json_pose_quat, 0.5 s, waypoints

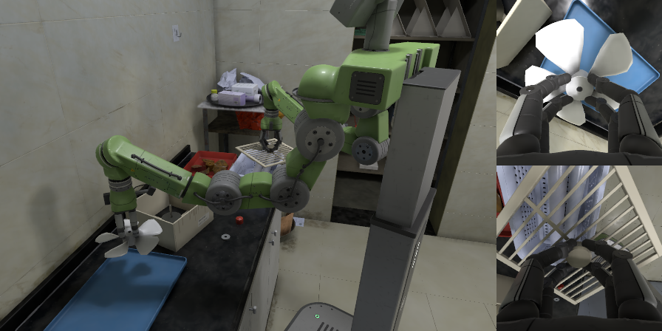R 505 -272 196, 0 0 -100, -87 -50 0, 6, tips 20 -10 145, 18 12 145, -18 8 145, -18 -10 145. L 528 470 177, 0 0 -100, -83 56 0, 23, tips 19 19 146, 18 -20 146, -18 -17 145, -18 17 145. Base. Camera -237 934 788, 53 -73 -43, -81 -58 0
{"right": {"position": [0.505, -0.272, 0.196], "rotation": [0.001, 0.865, -0.501, -0.002], "gripper": 0.006, "thumb": [0.020, -0.010, 0.145], "index": [0.018, 0.012, 0.145], "middle": [-0.018, 0.008, 0.145], "ring": [-0.018, -0.010, 0.145]}, "left": {"position": [0.528, 0.470, 0.177], "rotation": [0.003, -0.469, 0.883, 0.001], "gripper": 0.023, "thumb": [0.019, 0.019, 0.146], "index": [0.018, -0.020, 0.146], "middle": [-0.018, -0.017, 0.145], "ring": [-0.018, 0.017, 0.145]}, "base": [0.000, 0.000, 0.000]}

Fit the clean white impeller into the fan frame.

{"right": {"position": [0.506, -0.273, 0.196], "gripper": 0.000, "thumb": [0.015, 0.014, 0.131], "index": [0.023, -0.029, 0.113], "middle": [-0.013, -0.028, 0.116], "ring": [-0.012, 0.025, 0.123]}, "left": {"position": [0.608, 0.288, 0.184], "rotation": [-0.002, -0.465, 0.885, 0.000], "gripper": 0.008, "thumb": [0.018, -0.002, 0.137], "index": [0.018, 0.011, 0.130], "middle": [-0.018, 0.008, 0.133], "ring": [-0.018, -0.008, 0.133]}}
